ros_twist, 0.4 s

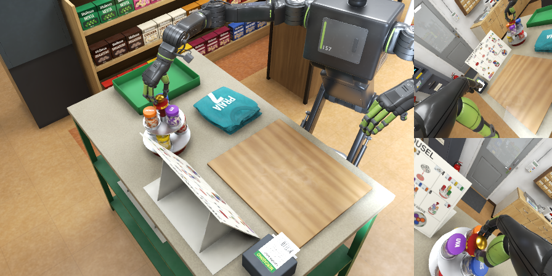R 617 -440 1064, 1 0 -100, 97 -24 1, 27, tips 15 25 124, 24 68 125, 6 68 125, -10 40 66, -22 39 60. L 466 269 1202, -1 0 -100, -77 64 1, 96, tips 15 12 123, 21 -106 124, 4 -106 125, -13 -107 122, -28 -104 102. Base. Camera 1328 367 1955, -53 -44 -73, -60 80 -6

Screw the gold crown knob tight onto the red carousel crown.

right_twist: {linear: {x: -0.001, y: 0.003, z: -0.002}, angular: {x: 0.01, y: 0.02, z: -1.94}}
right_gripper: {position: 0.009}
right_thumb: {thumb_x: 0.004, thumb_y: 0.031, thumb_z: -0.005}
right_index: {index_x: -0.001, index_y: -0.007, index_z: -0.002}
right_middle: {middle_x: 0.000, middle_y: -0.013, middle_z: -0.002}
right_ring: {ring_x: 0.000, ring_y: 0.000, ring_z: -0.011}
right_little: {little_x: 0.002, little_y: 0.000, little_z: -0.008}
left_twist: {linear: {x: -0.001, y: 0.002, z: 0.000}, angular: {x: 0.00, y: 0.00, z: 0.00}}
left_gripper: {position: 0.096}
left_thumb: {thumb_x: 0.000, thumb_y: 0.000, thumb_z: 0.000}
left_index: {index_x: 0.000, index_y: 0.000, index_z: 0.000}
left_middle: {middle_x: 0.000, middle_y: 0.000, middle_z: 0.000}
left_ring: {ring_x: 0.000, ring_y: 0.000, ring_z: 0.000}
left_little: {little_x: 0.000, little_y: 0.000, little_z: 0.000}
cmd_vel: {linear: {x: 0.000, y: 0.000}, angular: {z: 0.000}}
